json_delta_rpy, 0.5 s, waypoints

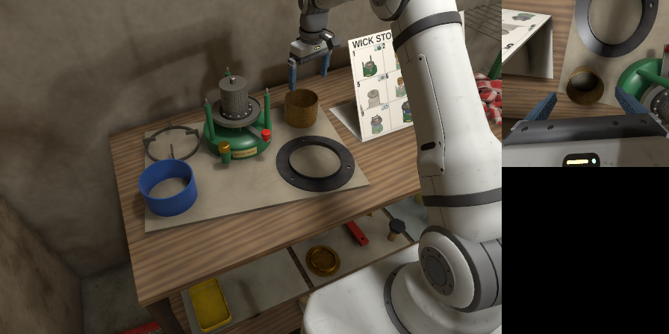R 699 -116 173, 1 0 -100, -20 98 0, 110. Base. Camera -30 349 697, 65 -24 -72, -39 -92 -5

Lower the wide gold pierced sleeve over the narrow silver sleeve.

{"arm": {"position": {"x": 5.2, "y": -1.7, "z": -83.3}, "rotation": {"roll": 0.0, "pitch": 0.0, "yaw": -1.0}}, "base": {"forward": -0.2, "left": 0.0, "turn_left": 0.0}}
